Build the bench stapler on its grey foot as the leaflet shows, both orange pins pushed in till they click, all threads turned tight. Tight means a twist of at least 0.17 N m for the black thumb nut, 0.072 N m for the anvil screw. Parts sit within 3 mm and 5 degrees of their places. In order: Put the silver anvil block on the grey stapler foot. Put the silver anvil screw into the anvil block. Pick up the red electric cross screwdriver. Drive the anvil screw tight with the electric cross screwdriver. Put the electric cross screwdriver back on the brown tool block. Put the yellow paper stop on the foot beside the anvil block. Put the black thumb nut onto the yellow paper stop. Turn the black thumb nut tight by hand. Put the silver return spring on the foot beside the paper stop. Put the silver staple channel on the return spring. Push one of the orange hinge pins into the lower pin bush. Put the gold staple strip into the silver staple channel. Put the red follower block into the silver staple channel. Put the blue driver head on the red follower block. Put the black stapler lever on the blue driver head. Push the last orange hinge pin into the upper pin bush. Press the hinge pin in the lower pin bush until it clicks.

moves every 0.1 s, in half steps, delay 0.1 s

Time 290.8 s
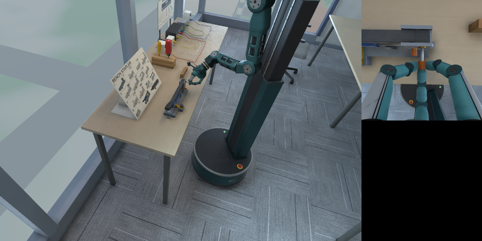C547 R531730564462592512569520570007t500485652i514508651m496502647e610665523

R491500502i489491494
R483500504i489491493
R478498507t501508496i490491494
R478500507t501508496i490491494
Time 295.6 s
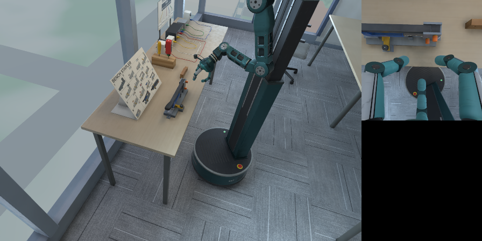C547 R540709551463592511568519571056t500464653i532519652m469518653e624660514

R512560527496492481500t500506500i496497500m505497500
R506582530499492496500t500506500i496497500m505497500
R489584522507500524500t500506500i496497500m505497500
R471574510512508548500t500506500i496497500m505497500
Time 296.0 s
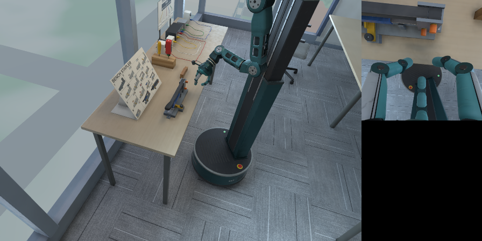C547 R541723556469595507565515574043t500472653i527516652m475515653e616663517

R460572505514512556500t500506500i496497500m505497500
R453568508515512553500t500506500i496497500m505497500
R456552515510510531500t500506500i496497500m505497500
R462534516504504511500t500506500i496497500m505497500
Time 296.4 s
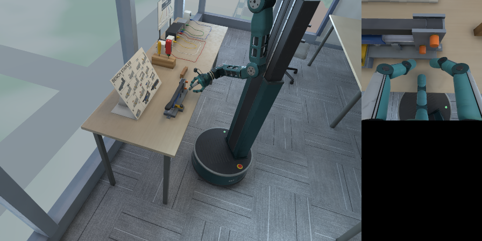C547 R532738558438576519562533571030t500479653i522513653m480511653e613663516

R477516509t500506500i496497500m505497500
R494504501t500506500i496497500m505497500
Rt500506500i495497500m505497500
Rt500506499i495497500m505497499
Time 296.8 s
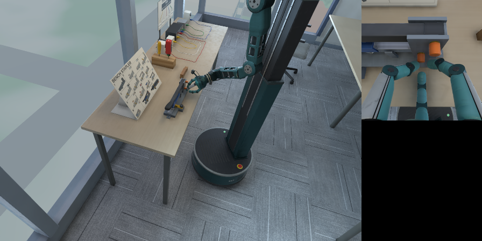C547 R527741560436575520562533571017t500487653i518510653m486508653e611665521

R500500500t500506499i495497500m506497499
Rt500506500i495497500m505497500
Ri495497500m504497500
Rt500503500i495497500m505497500
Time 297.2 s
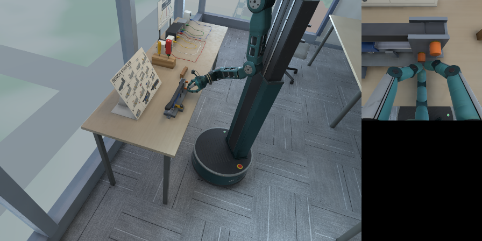C547 R527741560436575520562533571004t500493653i512507653m491505653e611665521

Ri495497499m505497499
Ri495497500
Rt500503499i498499499
Rt500506497i495497497m507496496
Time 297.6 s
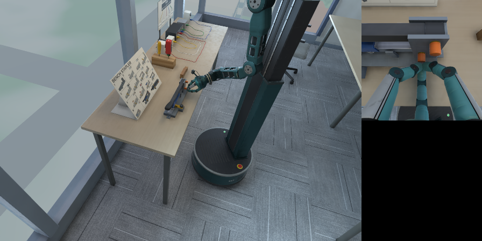C547 R527741560436574520562533571000t500493654i508505654m492504654e611665521

hold
Ri495497497m508496496
hold
R498500500t500505497m507496496
R494500501
